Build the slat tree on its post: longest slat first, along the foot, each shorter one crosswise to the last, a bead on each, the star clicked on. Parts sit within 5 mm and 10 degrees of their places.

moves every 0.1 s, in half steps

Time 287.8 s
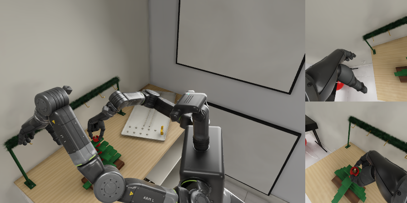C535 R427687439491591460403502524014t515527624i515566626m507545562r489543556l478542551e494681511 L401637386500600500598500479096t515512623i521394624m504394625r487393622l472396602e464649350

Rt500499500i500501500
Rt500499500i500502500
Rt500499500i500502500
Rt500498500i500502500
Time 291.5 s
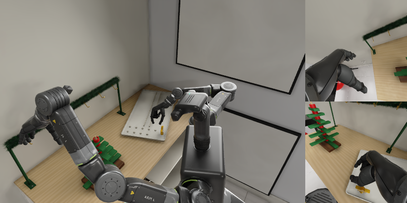C535 R505724507488583446403500523015t515526625i515568626m506543574r490540566l479539560e610678523 L402637386500600500598500479096t515512623i521394624m504394625r487393622l472396602e463649350

R566566548496498500500e546528462
R551560537
R534548527
R521530516500500500500
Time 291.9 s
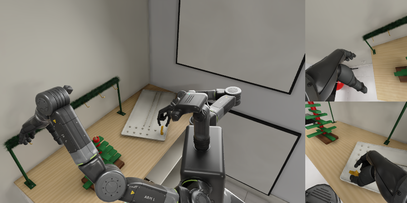C535 R513734514488582444402500522015t515526625i515568626m506543574r490540566l479539560e617683517 L402637387500600500598500479096t515512623i521394624m504394625r487393622l472396602e464649350

R507514507
R502504500
hold
hold
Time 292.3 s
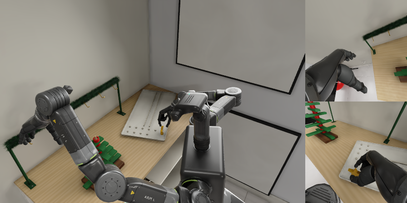C535 R515736515488582444402500522015t515526625i515568626m506543574r490540566l479539560e618684517 L402637386500600500598500479096t515512623i521394624m504394625r487393622l472396602e464649350

hold
hold
R498498498
hold
hold
R498498498
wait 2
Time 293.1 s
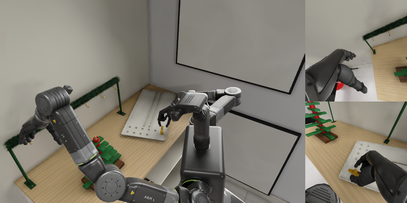C535 R514736515488582444402500522015t515526625i515568626m506543574r490540566l479539560e618683517 L402637386500600500598500479096t515512623i521394624m504394625r487393622l472396602e464649350

R490516499
R482532500500502500500
R484542500
R492538499
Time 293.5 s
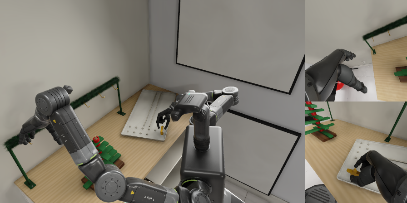C535 R512742515487582444403501523015t515526625i515568626m506543574r490540566l479539560e615684520 L401637387500600500598500479096t515512623i521394624m504394625r487393622l472396602e464649350

R498532498
R500522498
R500512498
hold
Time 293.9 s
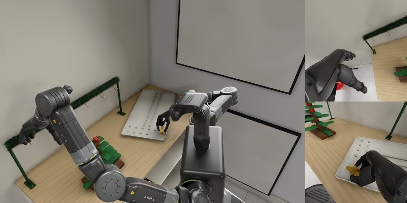C535 R512746515487582444403500523015t515526625i515568626m506543574r490540566l479539560e614685521 L402637386500600500598500479096t515512623i521394624m504394625r487393622l472396602e464649350

hold
Rt500504500i500496500
Rt500506500i500494500
Rt500506500i500494500
Rt500505500i500494500
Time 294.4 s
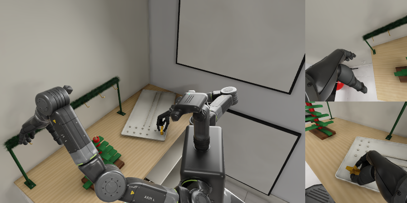C535 R511746515487582444403500523007t515531625i515563626m506543574r490540566l479539560e614685521 L402637386500600500598500479096t515512623i521394624m504394625r487393622l472396602e464649350

Rt500505500i501494500
Rt500505500i501493500
Rt500505500i501493500
Rt500504499i500496499r500500499l500500499
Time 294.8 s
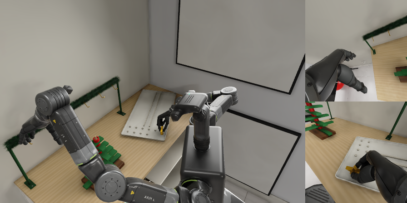C535 R511746515487582444403500523002t515534625i516558627m506543574r490540566l479539560e614685521 L402637386500600500598500479096t515512623i521394624m504394625r487393622l472396602e464649350

Rt501508497i501492496m500500498r500500498l500500498
Rt501512495i502488494m500500497r500500497l501500497
Rm500500497r500500497
R500498498t501513496i502488496m500500497r500500497l501501497
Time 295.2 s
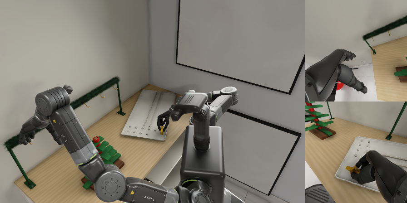C535 R512746515487582444403500523000t515535624i516557625m506543572r490540564l479539557e614685521 L402637386500600500598500479096t515512623i521394624m504394625r487393622l472396602e464649350

Rm500500497r500500497
Rm500500497r500500497l501500498
Rm500500497r500500497l500500498
hold
R500488498m500500497r500501497l500500498
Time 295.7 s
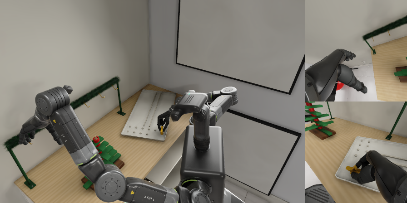C535 R512746515487582444403500523000t515535624i516557626m506544568r490540559l479540554e614685521 L402637386500600500598500479096t515512623i521394624m504394625r487393622l472396602e464649350

R500472498
R495450493m500500497l500501498
R483430484500502500500
R464418473m500501498r499501499
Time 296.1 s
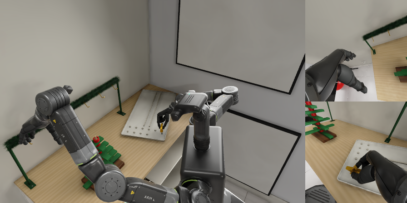C535 R510738514487582444403500523000t515535624i516557626m506544565r490541557l478541552e614683520 L402637386500600500598500479096t515512623i521394624m504394625r487393622l472396602e464649350

R447414461500504500500
R434416450500506500500
R429422445500508500500m500500499r500501499l500501499e450484538
R425426441498508500500
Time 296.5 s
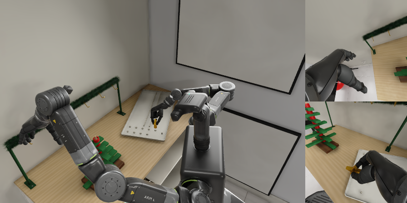C535 R501724507486582445404501526001t515535624i516557626m506545564r490542557l478541552e608678525 L402637386500600500598500479096t515512623i521394624m504394625r487393622l472396602e464649350

R423428439498508500500
R424430437498510500500
R426432437500510500500
R426432433500512502500
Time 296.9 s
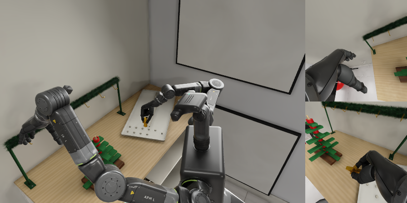C535 R484709494483582446405501532001t515535624i516557626m506545563r490542556l478542551e591680536 L401637386500600500598500479096t515512623i521394624m504394625r487393622l472396602e464649350

R426434429500512502500
R427436427498512502500
R429436425498512500500e308556516
R429438425500512500500e308528492
